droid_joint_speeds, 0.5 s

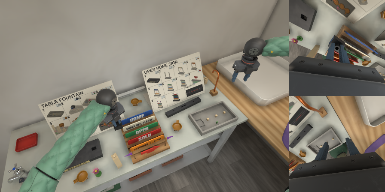R joints -13 120 12 118 -65 74 -121, 610 -488 241, 0 0 -100, -48 -88 0, 56. L joints 100 50 -92 107 -84 91 -112, 759 228 184, 2 -2 -100, 19 -98 2, 16. Torso joints 608. Camera 251 278 924, 60 -27 -75, -49 -87 -8

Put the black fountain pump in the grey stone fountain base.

[-0.07, 0.13, -0.03, -0.12, 0.11, -0.08, 0.58, 0.49, 0.04, -0.24, 0.00, 0.16, -0.02, -0.07, 1.13, 0.99, -0.004]
